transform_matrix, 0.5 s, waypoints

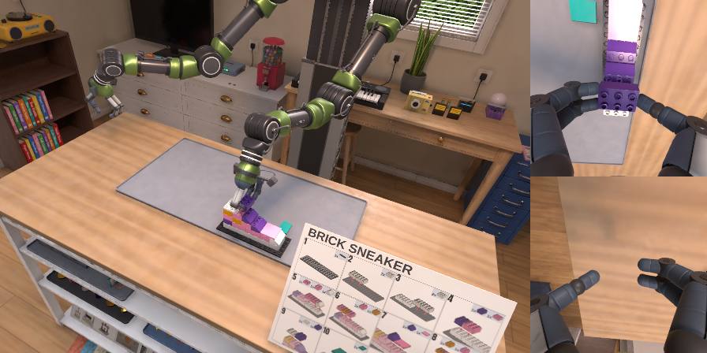R 530 -701 976, 1 -3 -100, -20 98 -3, 47, tips 0 -33 130, 12 32 131, -12 31 131. L 708 27 980, -1 0 -100, 100 -2 -1, 41, tips 0 29 129, 12 -30 131, -12 -30 131. Base. Camera 1368 353 1662, -73 -30 -61, -44 90 8
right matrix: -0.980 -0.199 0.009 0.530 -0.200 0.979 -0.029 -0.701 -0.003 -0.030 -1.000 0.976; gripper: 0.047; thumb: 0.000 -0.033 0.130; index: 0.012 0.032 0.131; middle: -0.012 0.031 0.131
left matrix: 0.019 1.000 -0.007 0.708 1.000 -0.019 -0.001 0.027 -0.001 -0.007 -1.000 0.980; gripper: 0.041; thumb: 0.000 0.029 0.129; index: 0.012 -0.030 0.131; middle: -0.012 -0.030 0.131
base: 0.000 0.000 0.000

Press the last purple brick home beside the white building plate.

left matrix: 0.018 1.000 -0.004 0.708 1.000 -0.018 0.001 0.027 0.001 -0.004 -1.000 0.970; gripper: 0.027; thumb: 0.000 0.012 0.121; index: 0.012 -0.015 0.125; middle: -0.012 -0.015 0.125
